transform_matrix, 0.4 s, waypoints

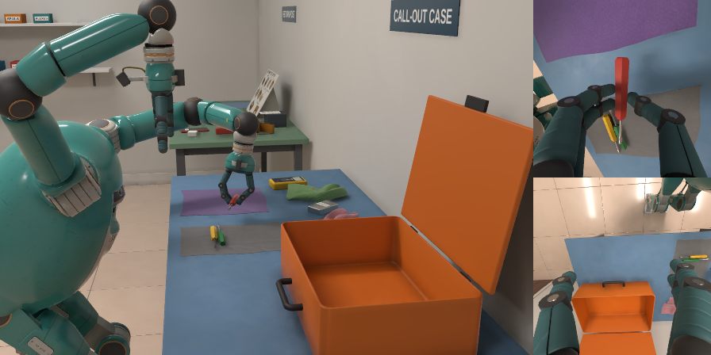R 306 -426 1180, 0 0 -100, 0 100 0, 126, tips 0 -75 146, 12 74 147, -12 74 147. L 489 110 872, -17 1 -99, 94 -29 -17, 14, tips 0 15 145, 12 -17 146, -12 -16 146. Base. Camera 346 -1591 1419, 13 95 -27, 99 -14 -1
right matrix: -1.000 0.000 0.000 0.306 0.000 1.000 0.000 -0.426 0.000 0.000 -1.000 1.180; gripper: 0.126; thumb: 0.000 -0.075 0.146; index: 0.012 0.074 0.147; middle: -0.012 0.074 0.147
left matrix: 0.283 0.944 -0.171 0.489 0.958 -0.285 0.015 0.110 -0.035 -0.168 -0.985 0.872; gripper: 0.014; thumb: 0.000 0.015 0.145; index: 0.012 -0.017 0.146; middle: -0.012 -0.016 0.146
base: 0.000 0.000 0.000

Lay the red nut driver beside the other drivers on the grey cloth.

right matrix: -1.000 0.000 0.000 0.306 0.000 1.000 0.001 -0.426 0.000 0.001 -1.000 1.180
left matrix: 0.063 0.973 -0.220 0.472 0.998 -0.067 -0.008 0.025 -0.022 -0.219 -0.975 0.866; gripper: 0.000; thumb: 0.000 0.003 0.141; index: 0.012 -0.007 0.143; middle: -0.012 -0.006 0.142
